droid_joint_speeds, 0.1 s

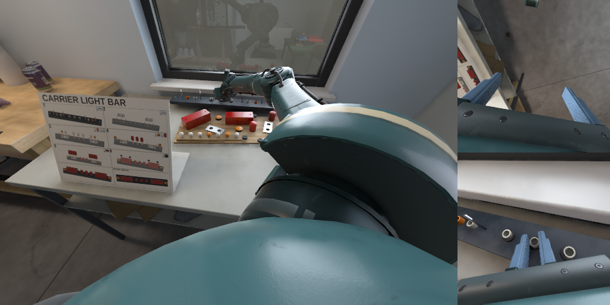R joints 85 57 -115 38 -88 22 25, 629 -685 66, 65 -40 -65, -52 -85 0, 17. L joints 124 42 -108 88 115 -97 44, 483 230 285, 0 0 -100, 0 100 0, 110. Torso joints 344. Base. Head -52 46. Camera 81 -65 473, 43 -54 -72, -78 -62 0

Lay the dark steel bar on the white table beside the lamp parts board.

[0.01, 0.01, 0.00, 0.01, 0.00, 0.01, 0.00, 1.00, 0.00, 0.01, 0.00, 0.00, 0.00, 0.00, 0.00, 0.00, 0.000, 0.000, 0.000, 0.00, 0.00, 0.00]
